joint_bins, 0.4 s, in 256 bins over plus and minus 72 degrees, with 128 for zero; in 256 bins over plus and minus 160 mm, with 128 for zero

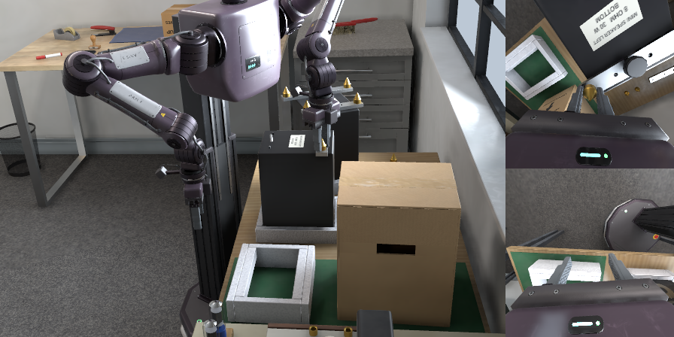R joints 79 113 -121 137 -56 -25 -115, 180 -369 890, 0 1 -100, -63 77 0, 70. L joints 128 -3 -125 109 -44 25 14, 379 -42 1029, 0 0 -100, 11 99 0, 25. Torso joints 810. Base. Camera 1279 -1405 1790, -58 68 -45, 78 62 -7

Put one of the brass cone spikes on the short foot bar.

128 128 128 128 128 128 128 163 136 122 121 129 142 133 56 0 127 128 128 128
